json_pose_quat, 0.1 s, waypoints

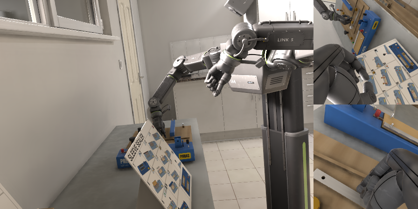R 345 -413 53, -24 10 -97, 60 80 -6, 0, tips 17 37 67, 15 38 104, 5 36 62, -8 33 56, -19 33 51. L 471 268 368, 57 -2 -82, 34 92 21, 0, tips 15 -31 91, 16 -48 92, 6 -37 62, -8 -34 56, -18 -33 50. Base. Camera 1009 1031 535, -40 -90 -18, -90 42 -13
{"right": {"position": [0.345, -0.413, 0.053], "rotation": [0.131, -0.316, -0.939, -0.011], "gripper": 0.000, "thumb": [0.017, 0.037, 0.067], "index": [0.015, 0.038, 0.104], "middle": [0.005, 0.036, 0.062], "ring": [-0.008, 0.033, 0.056], "little": [-0.019, 0.033, 0.051]}, "left": {"position": [0.471, 0.268, 0.368], "rotation": [0.295, 0.197, 0.934, 0.050], "gripper": 0.000, "thumb": [0.015, -0.031, 0.091], "index": [0.016, -0.048, 0.092], "middle": [0.006, -0.037, 0.062], "ring": [-0.008, -0.034, 0.056], "little": [-0.018, -0.033, 0.050]}, "base": [0.000, 0.000, 0.000]}

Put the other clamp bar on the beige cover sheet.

{"right": {"position": [0.344, -0.414, 0.055], "rotation": [0.130, -0.320, -0.938, -0.026], "thumb": [0.018, 0.037, 0.068], "index": [0.014, 0.040, 0.105], "middle": [0.006, 0.036, 0.063], "ring": [-0.008, 0.033, 0.055]}, "left": {"position": [0.471, 0.269, 0.368], "rotation": [0.295, 0.192, 0.934, 0.051], "middle": [0.006, -0.037, 0.063], "ring": [-0.009, -0.034, 0.056]}}
